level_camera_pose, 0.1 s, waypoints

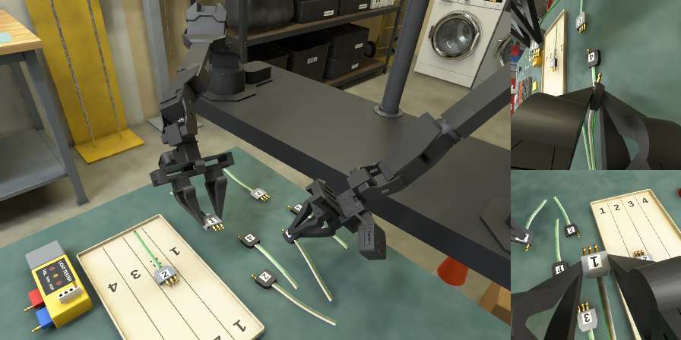R -73 430 445, 31 75 -58, -79 -14 -60, 31. L 84 466 443, -74 67 -4, 65 73 24, 9. Camera 518, 1 59 81, 100 -2 0
R482608361531575442421486440031 L521617361426567496565573524009

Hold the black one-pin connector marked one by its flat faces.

R472609356525574437427472437022 L521624361429570500568569523000
